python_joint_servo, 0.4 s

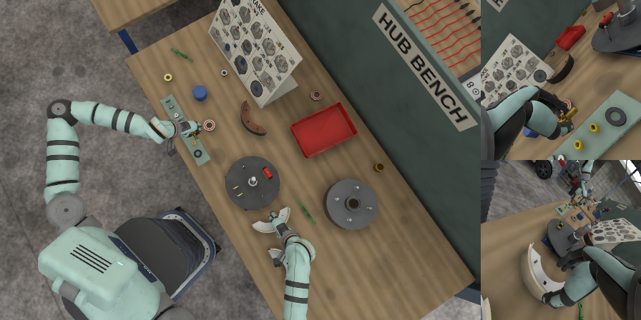R joints 56 77 -49 101 126 -66 -25, 502 -262 64, 0 -1 -100, 34 94 -1, 51, tips 13 7 105, 20 70 106, 5 71 105. L joints 81 74 -76 116 74 -64 75, 537 207 79, 0 1 -100, -97 26 0, 14, tips 13 -26 104, 20 -52 106, 5 -52 105. Torso joints 200. Base. Camera 429 -155 1235, 13 13 -98, 69 -72 0
right.servo_j([0.984, 1.346, -0.855, 1.765, 2.196, -1.149, -0.429])
right.gripper.move(0.051)
right.move_thumb(0.013, 0.007, 0.105)
right.move_index(0.020, 0.070, 0.106)
right.move_middle(0.005, 0.071, 0.105)
left.servo_j([1.410, 1.297, -1.324, 2.022, 1.293, -1.113, 1.309])
left.gripper.move(0.014)
left.move_thumb(0.013, -0.026, 0.104)
left.move_index(0.020, -0.052, 0.106)
left.move_middle(0.005, -0.052, 0.105)
torso.move(0.200)
base.move(0.000, 0.000, 0.000)

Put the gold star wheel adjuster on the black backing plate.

right.servo_j([0.981, 1.344, -0.855, 1.763, 2.195, -1.147, -0.432])
right.move_thumb(0.013, 0.007, 0.104)
left.servo_j([1.508, 1.052, -1.362, 2.036, 1.275, -1.333, 1.611])
left.gripper.move(0.000)
left.move_thumb(0.014, -0.035, 0.102)
left.move_index(0.019, -0.046, 0.104)
left.move_middle(0.005, -0.049, 0.103)
torso.move(0.201)
